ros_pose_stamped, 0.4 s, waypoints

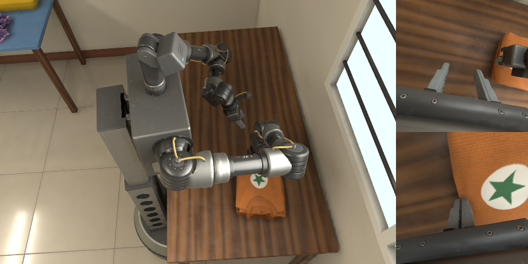R 419 -68 62, 0 0 -100, -19 -98 0, 2. L 393 98 187, 42 -16 -89, -22 -97 7, 50. Base. Camera 95 -693 1427, 6 53 -85, 98 -18 -4
right_pose: {position: {x: 0.4194, y: -0.0678, z: 0.0619}, orientation: {x: 0.995, y: -0.098, z: -0.002, w: 0.002}}
right_gripper: {position: 0.0022}
left_pose: {position: {x: 0.3929, y: 0.0979, z: 0.1870}, orientation: {x: 0.968, y: -0.098, z: 0.223, w: 0.059}}
left_gripper: {position: 0.0503}
base: {forward: 0.0000, left: 0.0000, turn_left: 0.000}

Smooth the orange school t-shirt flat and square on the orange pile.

right_pose: {position: {x: 0.4204, y: -0.0642, z: 0.0617}, orientation: {x: 0.995, y: -0.098, z: -0.002, w: 0.001}}
right_gripper: {position: 0.0039}
left_pose: {position: {x: 0.3929, y: 0.0980, z: 0.1869}, orientation: {x: 0.968, y: -0.098, z: 0.223, w: 0.059}}
